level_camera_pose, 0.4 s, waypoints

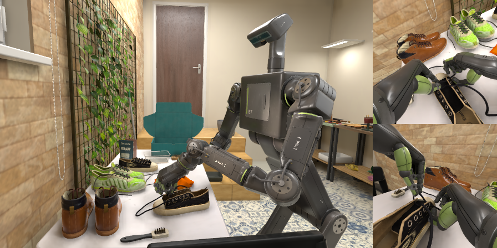R -86 425 896, -11 74 -67, -86 -40 -30, 6, tips 18 32 106, 18 62 108, 7 43 74, -10 40 66, -22 39 59. L -63 378 850, -1 96 28, 100 -1 7, 0, tips 16 -38 126, 16 -53 126, 6 -45 65, -10 -42 58, -22 -41 53. Base. Camera 467, 0 13 99, 100 -2 0
R479606474489574433414460470006t500500500i500500500m500500500r500500500l500500500 L484595463499596528600499507000t500500500i500500500m500500500r500500500l500500500 B500500500

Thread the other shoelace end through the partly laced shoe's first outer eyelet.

R479604477489574433414460470007t500497500i500503500 L485594462498596528599499511000t500489497i502510497l501500500
